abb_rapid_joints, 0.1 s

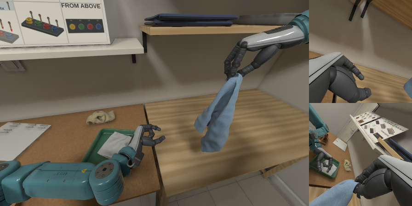R joints 81 73 -22 107 119 -89 -14, 416 -305 425, 13 22 -97, 52 82 26, 0, tips 15 41 124, 22 50 125, 2 47 124. L joints 69 26 -92 133 -11 -68 149, 418 -91 201, 18 -91 -38, -98 -17 -6, 13, tips 15 -27 124, 15 -67 126, 6 -44 75. Torso joints 244. Base. Head -12 38. Camera 178 -18 551, 77 -16 -62, -21 -98 0
T_ROB_R: MoveAbsJ [80.7,72.9,-21.9,107.4,118.6,-88.7,-13.8], vmax, fine, tool0;
T_ROB_R: g_MoveTo 0.0;
T_ROB_R: Set_thumb [14.7,40.5,124.3];
T_ROB_R: Set_index [21.7,49.7,125.5];
T_ROB_R: Set_middle [2.4,46.9,123.8];
T_ROB_L: MoveAbsJ [69.5,26.4,-92.0,132.7,-11.4,-67.9,148.9], vmax, fine, tool0;
T_ROB_L: g_MoveTo 13.1;
T_ROB_L: Set_thumb [15.0,-27.1,124.2];
T_ROB_L: Set_index [15.1,-66.7,125.6];
T_ROB_L: Set_middle [6.2,-43.7,74.6];
Set_torso [244.5];
Set_base [0.0,0.0,0.0];
Set_head [-12.0,38.1];

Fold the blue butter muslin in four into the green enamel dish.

T_ROB_R: MoveAbsJ [80.7,74.1,-21.9,108.9,116.9,-87.2,-10.8], vmax, fine, tool0;
T_ROB_R: Set_thumb [18.7,69.7,110.2];
T_ROB_R: Set_index [18.6,29.1,115.1];
T_ROB_R: Set_middle [4.8,39.1,119.9];
T_ROB_L: g_MoveTo 13.0;
T_ROB_L: Set_thumb [14.8,-27.2,124.2];
T_ROB_L: Set_index [15.2,-66.7,124.9];
T_ROB_L: Set_middle [6.1,-43.7,74.6];
Set_base [0.0,-0.2,0.0];
Set_head [-12.1,38.1];
